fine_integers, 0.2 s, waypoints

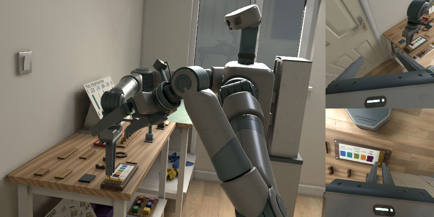R 500 228 839, 0 0 -100, -5 100 0, 17. L 392 521 1087, 76 -26 -60, -43 -89 -15, 128. Base. Camera 113 1365 1349, 18 -96 -22, -98 -19 7
50011,22781,83858,-771,31395,19,1688,39167,52140,108748,26579,-7126,13830,12800,0,0,0

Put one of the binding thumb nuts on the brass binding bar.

50035,22759,83753,-774,31392,11,0,39139,52190,108737,26576,-7128,13850,12800,-14,18,3
